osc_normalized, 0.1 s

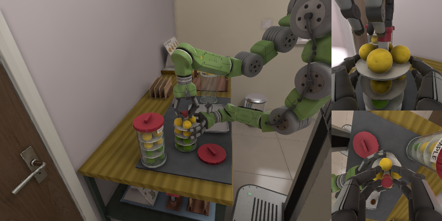R 469 219 208, 0 0 -100, 83 56 0, 20, tips 18 -18 146, 18 17 147, -18 20 147, -18 -20 147. L 484 200 128, 69 72 -3, 72 -69 0, 100, tips 19 51 147, 18 -65 145, -18 -71 147, -18 71 147. Base. Camera 184 861 632, 45 -74 -50, -88 -47 -8

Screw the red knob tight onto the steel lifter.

[0.012, 0.008, 0.000, 0.003, -0.001, -0.163, 0.68, 0.000, 0.000, 0.000, 0.000, 0.000, 0.000, 0.000, 0.000, 0.000, 0.000, 0.000, 0.000, 0.000, 0.000, 0.000, 0.000, 0.000, 0.000, -0.34, 0.000, 0.000, 0.000, 0.000, 0.000, 0.000, 0.000, 0.000, 0.000, 0.000, 0.000, 0.000, 0.000, 0.000, 0.000]
